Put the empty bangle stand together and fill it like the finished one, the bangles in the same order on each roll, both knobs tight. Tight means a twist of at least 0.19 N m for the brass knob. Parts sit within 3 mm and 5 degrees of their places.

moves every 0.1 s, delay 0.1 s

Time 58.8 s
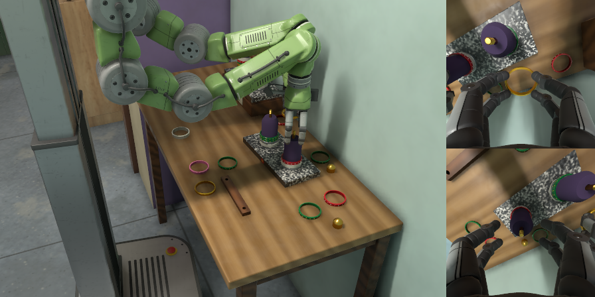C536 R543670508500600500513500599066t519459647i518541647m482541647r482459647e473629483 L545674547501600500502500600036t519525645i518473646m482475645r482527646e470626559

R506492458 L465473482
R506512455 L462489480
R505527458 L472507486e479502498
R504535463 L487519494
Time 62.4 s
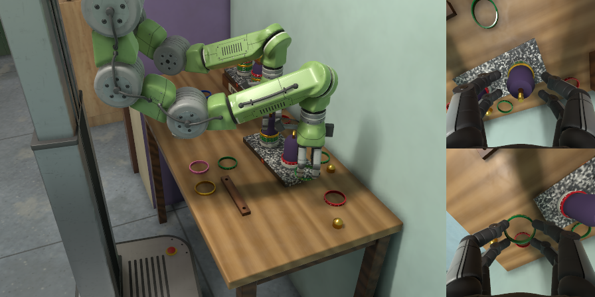C536 R548678480500600500513500599037t519474646i518527646m482525645r482473646e472634473 L529678538500600500502500600066t518541646i518459647m482459646r482541647e456634557

R493469542e503493508 L475476503e482487504
R492472542 L461497505
R492480545 L462507505
R492492545 L471509504
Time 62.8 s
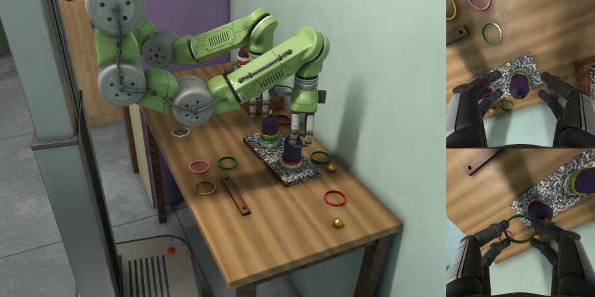C536 R545666499500600500513500599037t519474646i518527646m482525645r482473646e474629479 L517670540501600500502500600066t518541646i518459647m482459646r482541647e448630559

R495507530 L484506502
R499519512
R500515502 L500500499500500501500
R499505499
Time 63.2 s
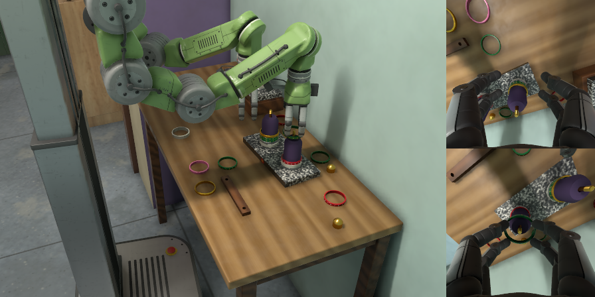C536 R543670510499600499513501599037t519474646i518527646m482525645r482473646e475631484 L512672540500600500502500600066t518541646i518459647m482459646r482541647e441633560

hold
hold
hold
hold
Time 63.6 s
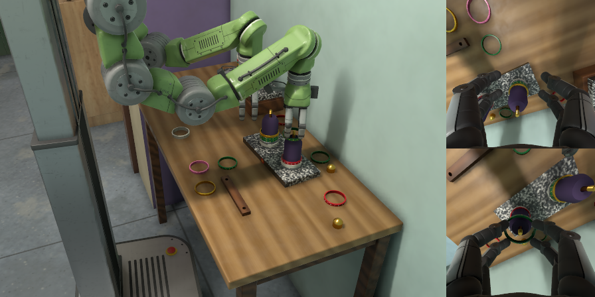C536 R543670509500600500513500599037t519474646i518527646m482525645r482473646e474632484 L512672540500600500502500600066t518541646i518459647m482459646r482541647e441633560

R501512500
R502525500
R501532500
R500534500
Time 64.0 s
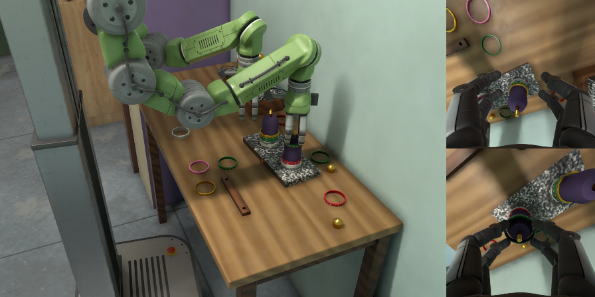C536 R544678510499600500513500599037t519474646i518527646m482525645r482473646e474635483 L512672540500600500502500600066t518541646i518459647m482459646r482541647e441633560

R499528500
R499520501
R499510501
hold
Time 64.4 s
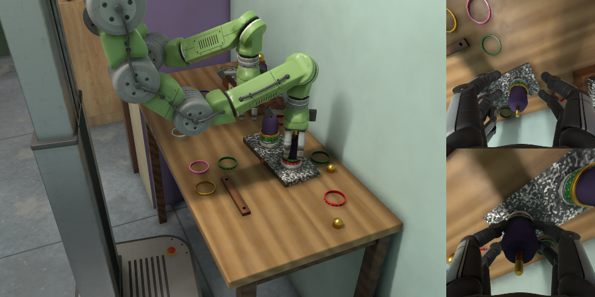C536 R543689509499600500513500599037t519474646i518527646m482524645r482473646e473639483 L512672540500600500502500600066t518541646i518459647m482459646r482541647e441633560

L499500500
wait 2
Rt499506498i500489497m500491497r500512496
Rt499494500i500503500m500506500r500497499
R500497500t499486501i500514501m500516501r500487500
R500493500t500485501i500516501m500519502r500485501
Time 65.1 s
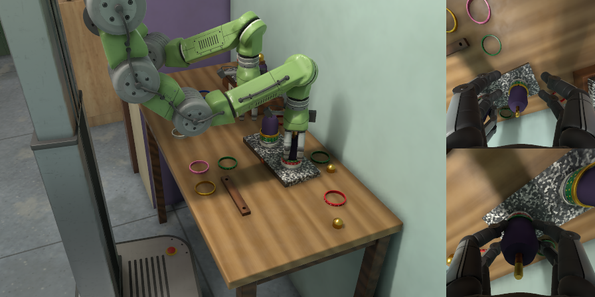C536 R543689510500600500513500599038t519473645i518526646m482524645r482472646e472639483 L512672540500600500502500600066t518541646i518459647m482459646r482541647e441633560

R499480500m500513501r500488501
R499465500i500505500 L497501498
R500454498t500499500m500501500r500499500 L491511490
R504452493 L485522480
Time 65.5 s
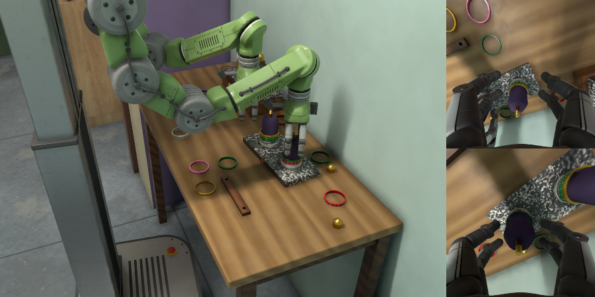C536 R544681510500600500513500599067t519458646i518541647m482541647r482459647e474637483 L511672540500600500502500600066t518541646i518459647m482459646r482541647e441633560

R514472479 L480530473
R525496465e517483490 L477535469
R528517461e516491488 L476538467e491510499
R526529464e508498493 L477536468e488514499
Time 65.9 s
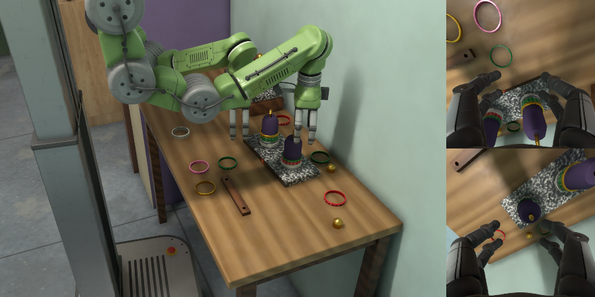C536 R550669501500600500513500599067t519458646i518541647m482542647r482459647e479629481 L503685529500600501502499600066t518541646i518459647m482459646r482541647e435640559

R524536467 L482533476
R523538470 L488526486
R522539471 L494514494
R520539472
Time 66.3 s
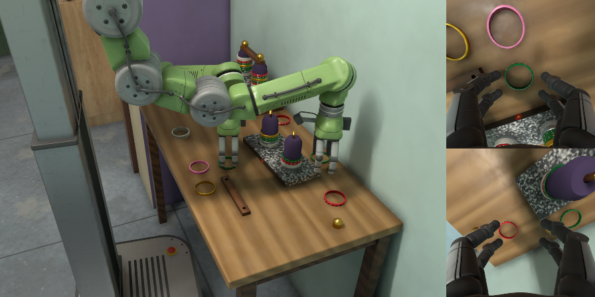C536 R562684486499600500513500599067t519458646i518541647m482542647r482459647e486629476 L496699518500600501502499600066t518541646i518459647m482459646r482541647e432645558

R515534479
R509527487 L499499501
R503516495
R500505499
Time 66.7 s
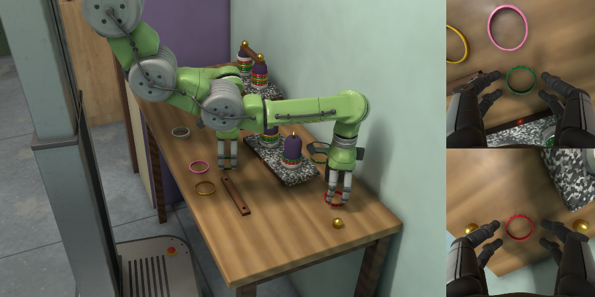C536 R569699477499600500513500599067t519458646i518541647m482542647r482459647e493629473 L496701517500600500502500600066t518541646i518459647m482459646r482541647e431645559

hold
hold
hold
hold
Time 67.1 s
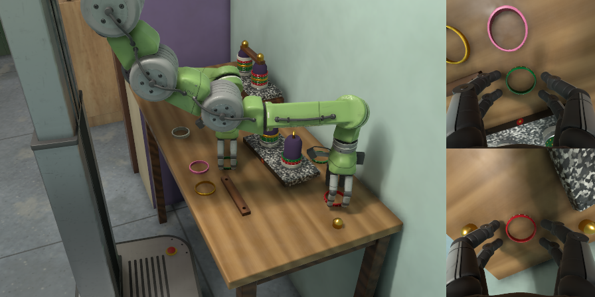C536 R569700476500600500513500599067t519458646i518541647m482542647r482459647e493630473 L496700517500600500502500600066t518541646i518459647m482459646r482541647e431645559

R499499501
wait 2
R498503502t500503500i500497500m500497500r500503500 L499505501t500497500i500503500m500503500r500497500
R498508502t500508500i500492500m500492500r500508500 L499509501t500492500i500508500m500508500r500492500
Rt500512500i500488500m500488500r500512500 L499506501t500488500i500512500m500512500r500488500
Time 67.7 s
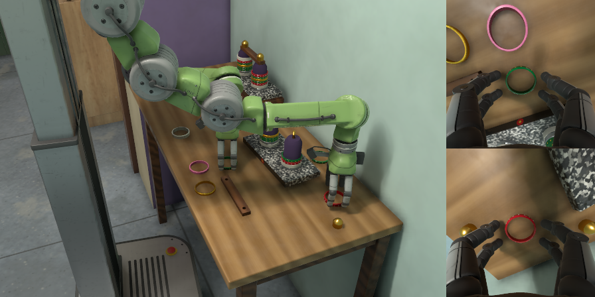C536 R569701476500600500513500599066t519459646i518541647m482541647r482459647e492630473 L496701518500600500502500600065t518541646i518459647m482459646r482541647e431645559

R499501500t500512500i500488500m500488500r500512500 Lt500488500i500512500m500512500r500488500
Rt500512500i500488500m500488500r500512500 Lt500488500i500512500m500512500r500488500
Rt500502499i500495499m500495499r500504499 Lt500498499i500505499m500504499r500496499
Rt500508497i500486496m500486496r500513496 Lt500492497i500514496m500513496r500488496
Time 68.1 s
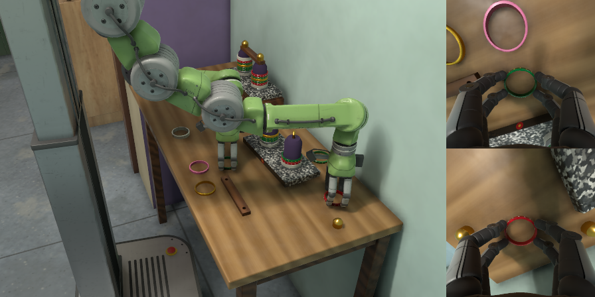C536 R569702477500600500513500599044t519470647i518531647m482531647r482470647e493630473 L496703518500600500502500600045t518530647i518469647m482469647r482531647e431646559

Rt500504498i500492497m500492497r500507497 Lt500486495i500523492m500522493r500480493
Lt500484495i500523492m500522493r500478493
Rt500504500i500493499m500494499r500508499 Li500522493
Rt500505500i500492499m500493499r500509499 Lt500489497i500516496m500515496r500484496
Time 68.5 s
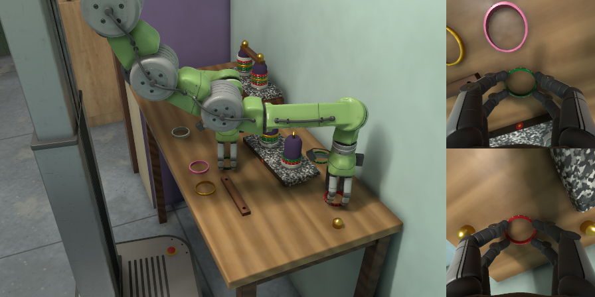C536 R569702477500600500513500599037t519473645i518526645m482526645r482472646e493630473 L496703518500600500502500600042t518529646i518471646m482471646r482529646e431646559

Rt500505499i500491498m500491498r500511498 Lt500494499i500512497m500511497r500487497
Rt500505499i500489498m500490498r500512498 L498501501t500493498i500514496m500512496r500486496
Rt500506498i500488497m500488497r500513497 L499489501t500492498i500515496m500513496r500484496
Rt500507498i500486496m500487496r500515496 L501475502t499491498i500517495m500515496r500483495
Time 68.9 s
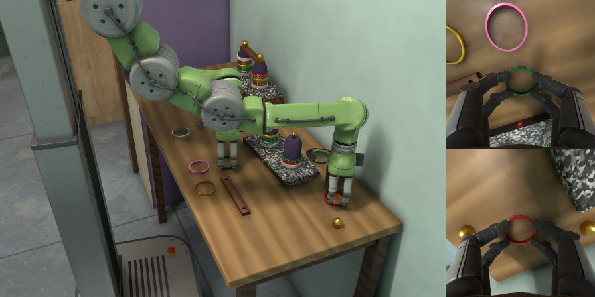C536 R569702477500600500513500599035t519475646i518526646m482526646r482472646e493630473 L496702518500600500502500600036t519526645i518473645m482475645r482527646e431645559

Rt500508498i500485496m500486496r500516496 L508463505t499490497i500518494m500516495r500482494
Rt500509497i500484495m500485495r500518495 L515459510t499489497i500519494m500517495r500481494
Rt500510497i500482495m500483495r500519494 L523461514
Rt500511497i500481494m500482494r500520494 L528464517
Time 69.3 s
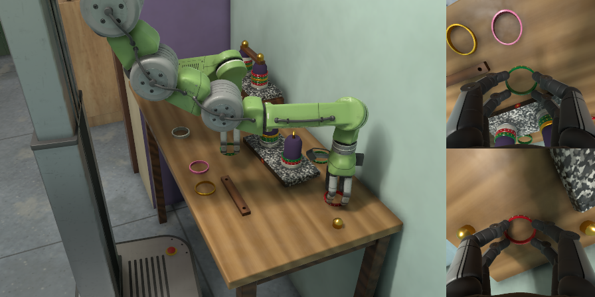C536 R569702477500600500513500599035t519475646i518526646m482526646r482472646e493630473 L499688520500600500502500600036t519526645i518474645m482475645r482527646e434642558

Rt500512496i500480493m500481493r500522493 L530465518
Rt500513496i500478493m500479493r500523493 L529466518
Re501500500 L529467518e523470499
Re501501500 L531470520e524468500
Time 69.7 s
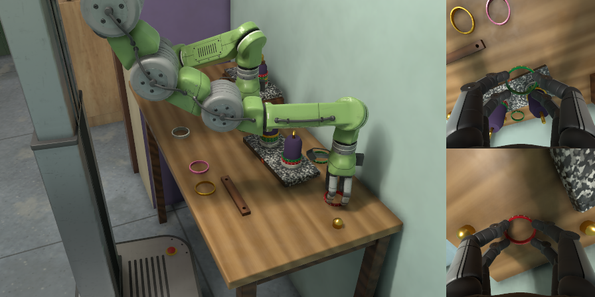C536 R569702477500600500513500599035t519475646i518526646m482525646r482472646e493630473 L512673528500600500502500600036t519526645i518474645m482475645r482527646e444633556

L534482521e526479501
L534497521e526490502
Re500500500 L522511514e516502502
L508519506
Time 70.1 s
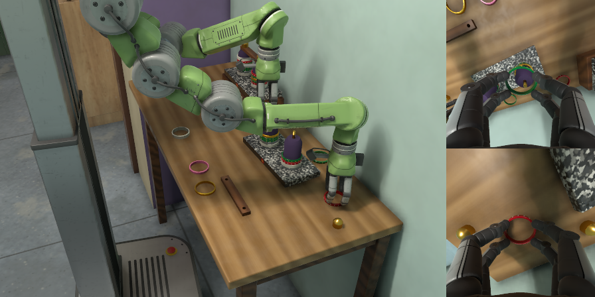C536 R569702477500600500513500599035t519475646i518526646m482525646r482472646e493630473 L527665537499600500502500600036t519526645i518474645m482475645r482527646e456623557

L500514501
hold
L498500500500500499500
hold
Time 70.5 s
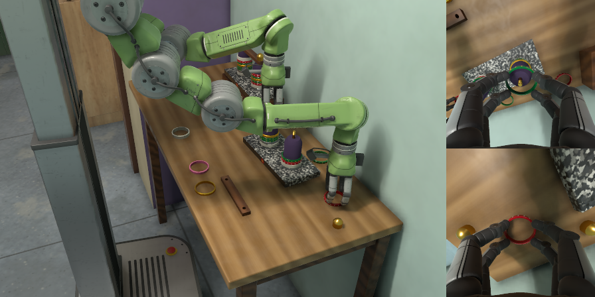C536 R569702477500600500513500599035t519475646i518526646m482525646r482472646e493630473 L529670539500600500502500600036t519526645i518474645m482475645r482527646e457626557

hold
L501510499
L502520498
L501526498
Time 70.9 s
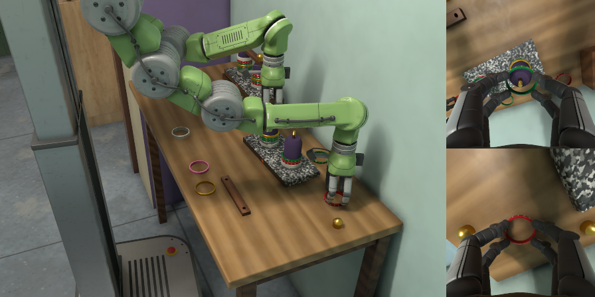C536 R569702477500600500513500599035t519475646i518526646m482525646r482472646e493630473 L529672538500600500502500600036t519526645i518474645m482475645r482527646e456627557

L500527499
L499523500
L499516500
L500508500
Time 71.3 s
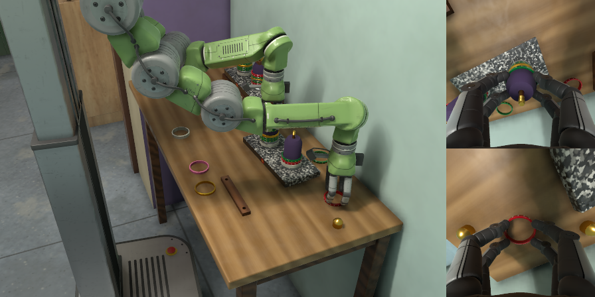C536 R569702477500600500513500599035t519475646i518526646m482525646r482472646e493630473 L529683538500600500502500600036t519527645i518474645m482476645r482528646e456632557

L500503500
hold
hold
R498486500 Lt500491498i500515496m500513496r500483495
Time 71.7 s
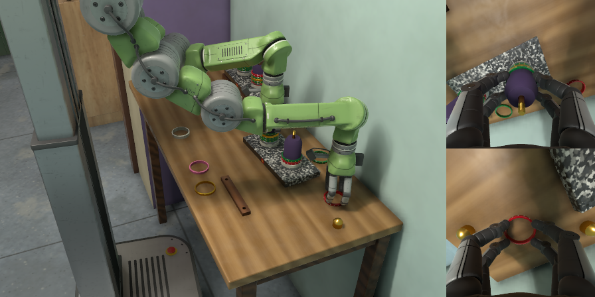C536 R569702477500600500513500599035t519475646i518526646m482525646r482472646e493630473 L529685538500600500502500600036t519527645i518474645m482476645r482528646e455632557

R496469503 L500499500t499500500i500504499m500502499r500495498
R492458512 L500497500t500511501i500490501m500488501r500508500
R485457523 L500494500t500515501i500485501m500483501r500513500
R480459532 L499480500t500514501i500483501m500483501r500515501
